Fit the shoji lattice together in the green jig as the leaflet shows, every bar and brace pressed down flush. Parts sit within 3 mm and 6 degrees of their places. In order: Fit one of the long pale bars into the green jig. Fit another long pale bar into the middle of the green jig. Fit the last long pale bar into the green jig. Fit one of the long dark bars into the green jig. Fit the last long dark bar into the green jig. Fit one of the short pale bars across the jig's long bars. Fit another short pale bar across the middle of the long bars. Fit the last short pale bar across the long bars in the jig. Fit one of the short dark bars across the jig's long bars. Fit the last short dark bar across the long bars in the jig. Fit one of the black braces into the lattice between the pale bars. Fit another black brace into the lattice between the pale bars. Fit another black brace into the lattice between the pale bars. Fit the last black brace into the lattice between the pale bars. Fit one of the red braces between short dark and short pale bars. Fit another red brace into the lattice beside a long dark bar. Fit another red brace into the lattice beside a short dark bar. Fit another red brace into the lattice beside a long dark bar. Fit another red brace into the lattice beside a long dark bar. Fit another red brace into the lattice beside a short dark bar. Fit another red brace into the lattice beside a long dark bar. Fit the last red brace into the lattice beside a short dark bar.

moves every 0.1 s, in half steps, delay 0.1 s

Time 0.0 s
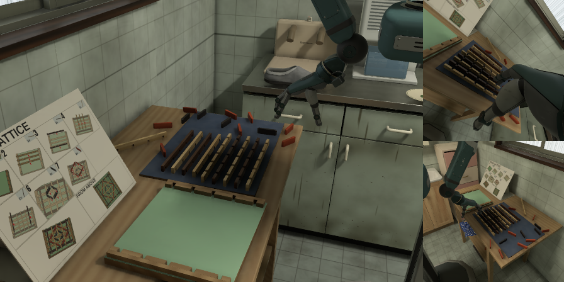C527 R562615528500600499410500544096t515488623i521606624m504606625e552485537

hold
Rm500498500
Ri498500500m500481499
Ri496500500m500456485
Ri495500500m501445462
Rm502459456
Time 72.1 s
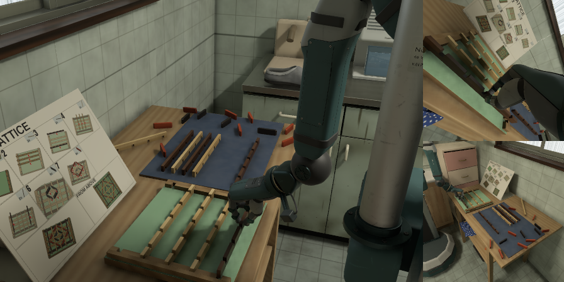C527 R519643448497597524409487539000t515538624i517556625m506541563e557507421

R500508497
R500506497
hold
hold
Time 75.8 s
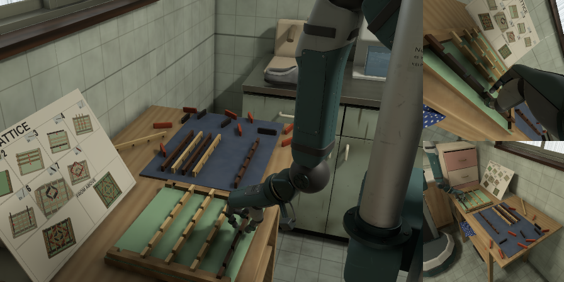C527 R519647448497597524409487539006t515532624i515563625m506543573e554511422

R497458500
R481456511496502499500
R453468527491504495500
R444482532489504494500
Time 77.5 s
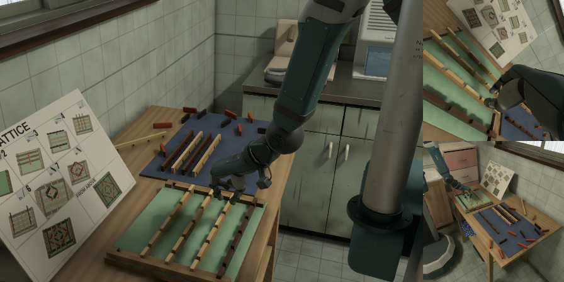C527 R512637465500598517409493542006t515532624i515563625m506543574e564504433

B558501512
B563501511
B567501512
B569501513
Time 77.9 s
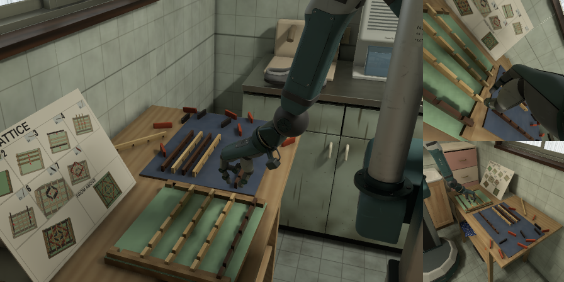C527 R518637485500598517408493538006t515532624i515563625m506543574e572504456

B570501513
B569501512
B567501512
B563501511
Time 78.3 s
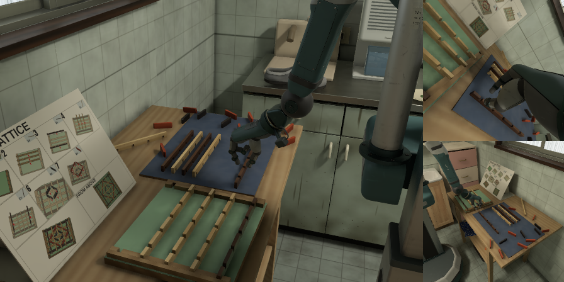C527 R525637510499599517406493535006t515532624i515563625m506543574e580504482

B558501510
B552500509
B545500508
B537500508
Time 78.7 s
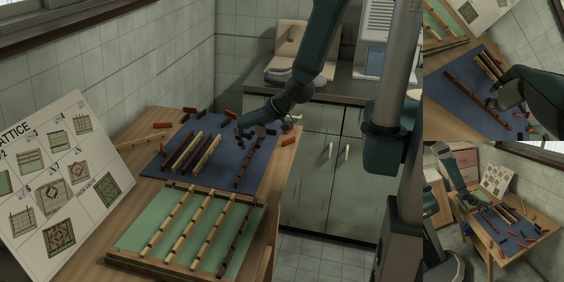C527 R529637528499599517406493532006t515532624i515563625m506543574e584504498

B528500506
B519500503
B509500502
hold
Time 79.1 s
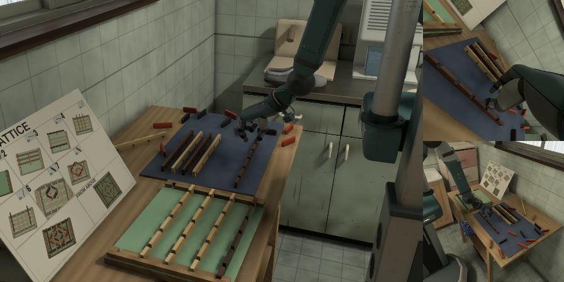C527 R532637539498599517405493531006t515532624i515563625m506543574e587504510

hold
B500500500
hold
hold
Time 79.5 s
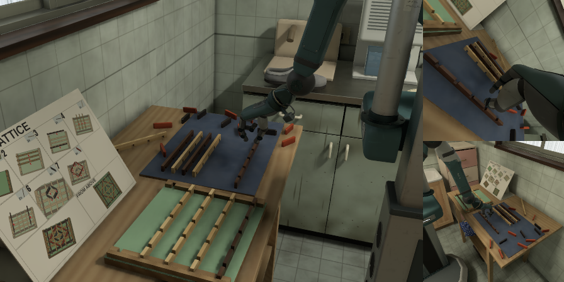C527 R532637538498599517405493530006t515532624i515563625m506543574e587504510

hold
R498514499
R498528499
R498540499
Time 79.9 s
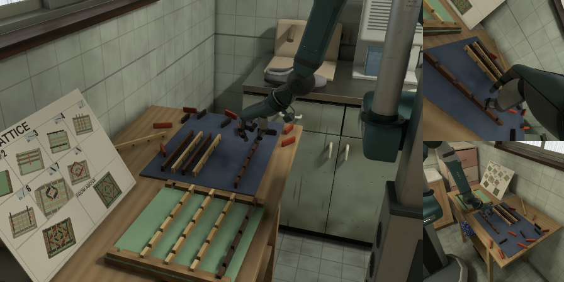C527 R532638539498599517405493530006t515532624i515563625m506543574e586504511

R498544499
R498538499
R501530498
R501520498
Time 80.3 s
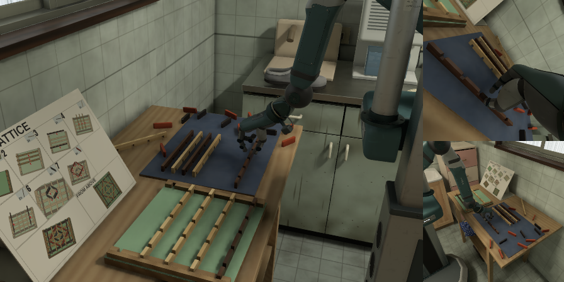C527 R531647538498599517405493530006t515532624i515563625m506543574e581511513

R500514500500500500500
hold
R500502500
hold
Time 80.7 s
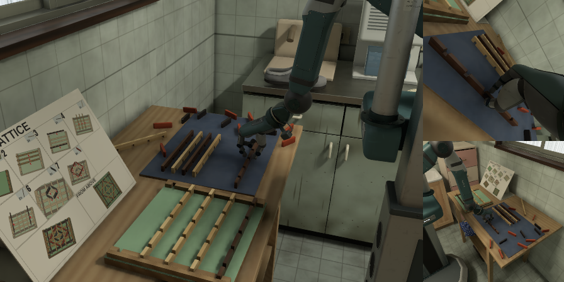C527 R531650538498599517405493530006t515532624i515563625m506543574e579514514

hold
Rt500504500i500497500
hold
Ri500497500
Rt500503500i500497500
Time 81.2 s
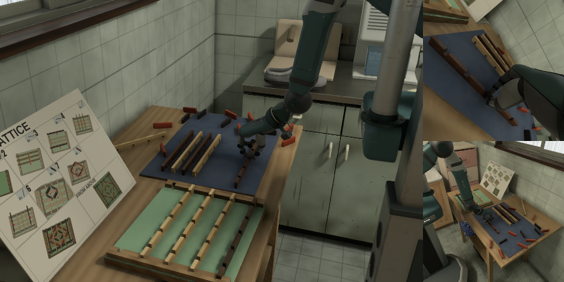C527 R531650538498599517405493530001t515535624i516560625m506543574e579514514

Rt500503500i500497500
Rt500503500i500496500
Rt500499500i500496500
Rt500502499i500498499
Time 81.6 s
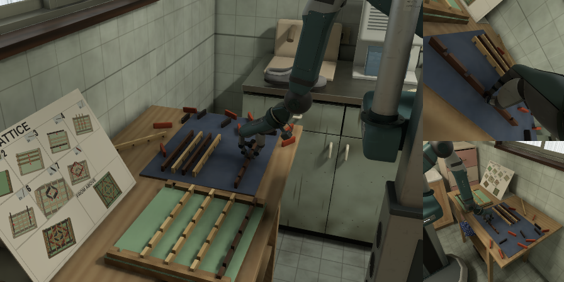C527 R531650538498599517405493530000t515537624i516558626m506543574e579514514

Rt501507498i501495498m500500498
Rt501510497i501493497m500500497
R500498500
R500490500t501509497i501492497m500500497
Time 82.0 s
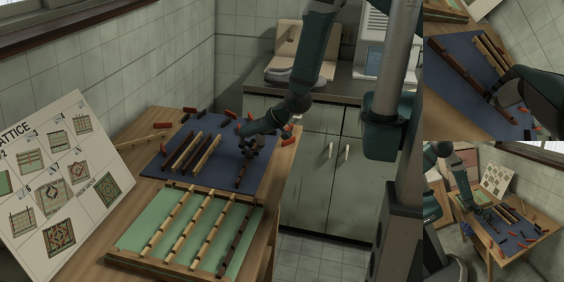C527 R531650538498599517405493530000t515538624i516556625m506543572e579514514

R501478498m500500497
R500458500m500500497
R498440503m500500497
R481430511
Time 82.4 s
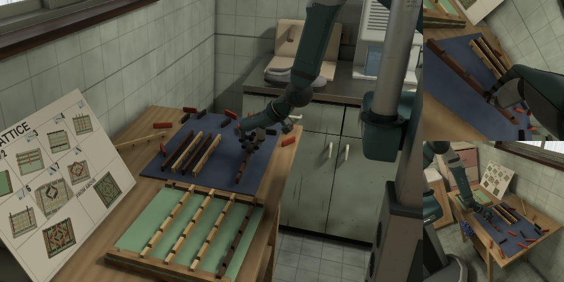C527 R531642538498599517405493530000t515538624i516556625m506544568e584507512

R457430522m500500497
R430456534
R411484545m500500497
R403498549
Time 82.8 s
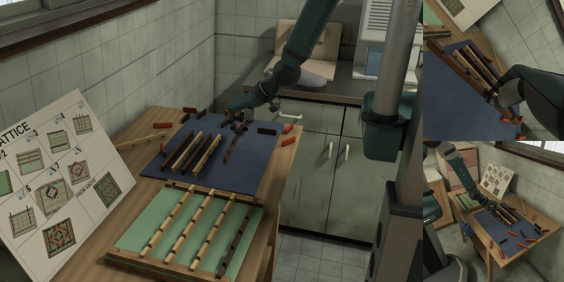C527 R517632545499599517405493530000t515538624i516556625m506544565e585505511

R403500549
R407498547m500501498
R413498543
R434500532
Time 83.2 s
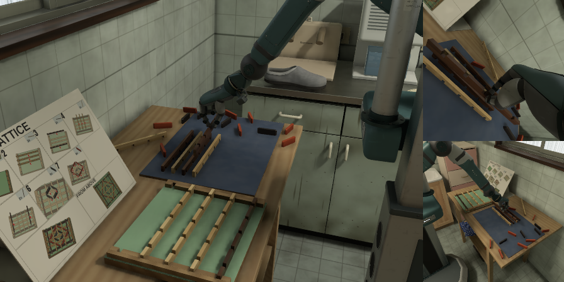C527 R500632555499599516405494530000t515538624i516556625m506544563e580513514

R458500521
R483500509
R496500502
R500500500
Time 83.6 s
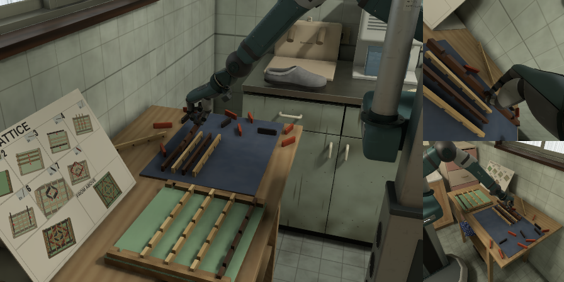C527 R492632559498599517405493530000t515538624i516556625m506545563e577520515

hold
Rm499498500
hold
hold
Rm500498500
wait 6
B498500500
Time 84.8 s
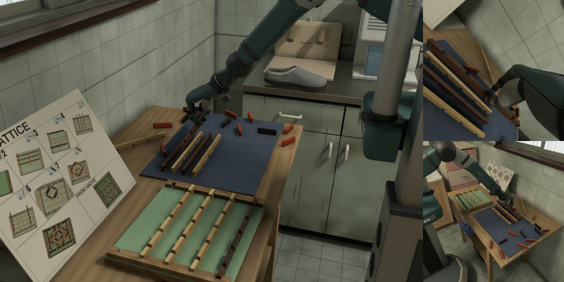C527 R492632559498599517405493530000t515538624i516556625m506541563e577520515

B492500499
B482500498
B472500498
B463500497
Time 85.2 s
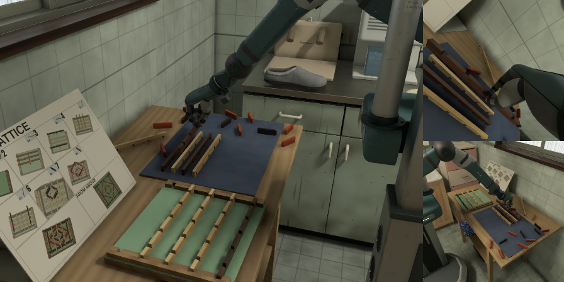C527 R491632554498599516405493531000t515538624i516556625m506541563e576520512

B456500496
B449500495
B443500495
B437500494
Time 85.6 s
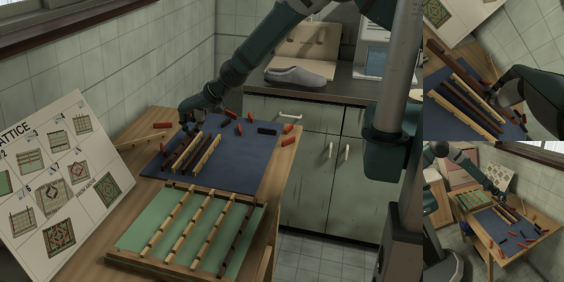C527 R486632537498599517405493532000t515538624i516556625m506541563e571520495

B434501493
B431501493
B431500495
B431500496
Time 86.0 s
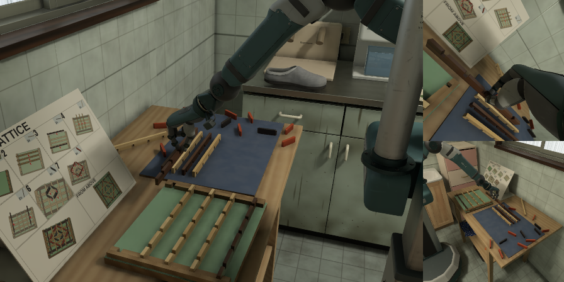C527 R479632508499599517406493533000t515538624i516556625m506541563e562520462

B432500494
B435501493
B441501494
B446500496
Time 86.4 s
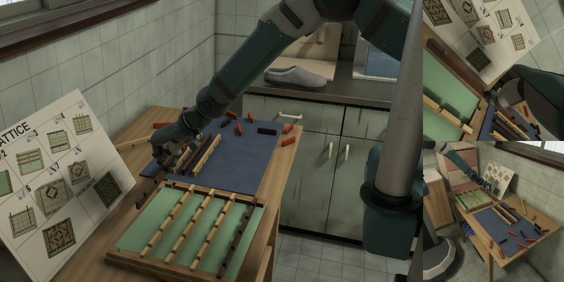C527 R473632487499599517407493535000t515538624i516556625m506541563e556520442

B453500498
B460500496
B468500497
B477500498
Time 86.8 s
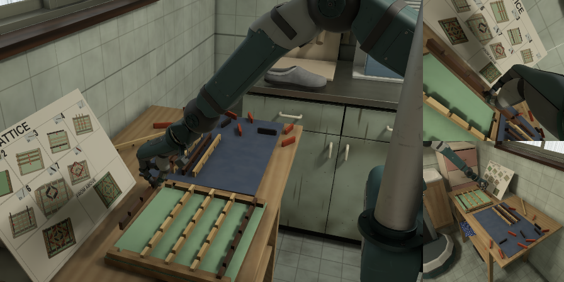C527 R467632469499599517407493536000t515538624i516556625m506541563e549520420

B488500499
hold
hold
hold
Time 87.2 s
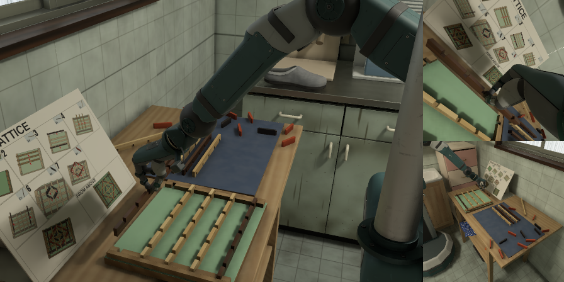C527 R467632466499599517407493536000t515538624i516556625m506541563e548520417

hold
hold
hold
R500500500500500500500
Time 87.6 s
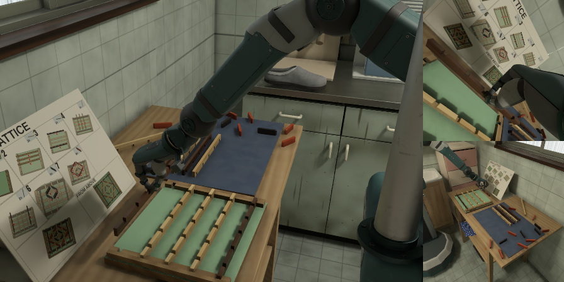C527 R467632466499599517407493536000t515538624i516556625m506541563e548520417

hold
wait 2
R502514501
R502528504
R501538506
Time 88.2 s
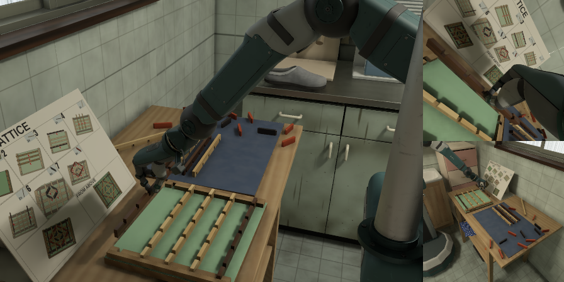C527 R467634466500599517407493536000t515538624i516556625m506541563e548520417

R500540503
R502530501
R500516500
R500506500
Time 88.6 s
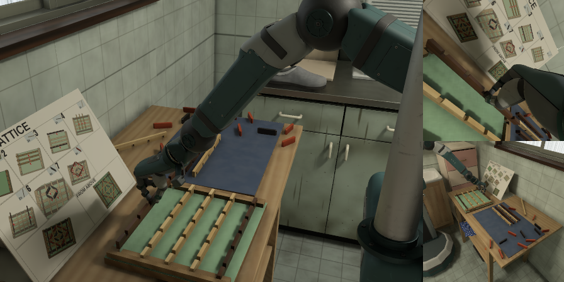C527 R467642467500599517407493536000t515538624i516556625m506541563e546526419

hold
hold
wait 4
R500500500501498498500
R501502498
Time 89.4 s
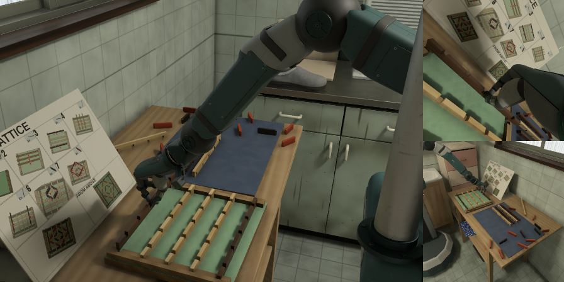C527 R467642467500599517407493536000t515538624i516556625m506541563e546526419

R501504498
R500506500
R500508500
R501510498
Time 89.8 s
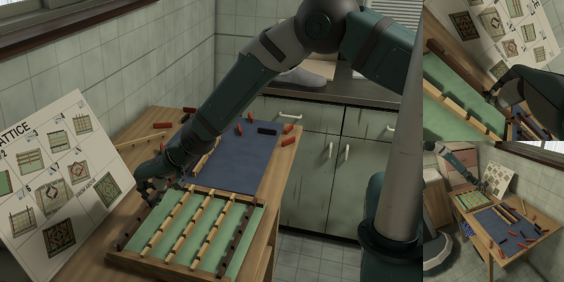C527 R467644467500598517407494536000t515538624i516556625m506541563e545528419

R501506498
R500502500
hold
hold
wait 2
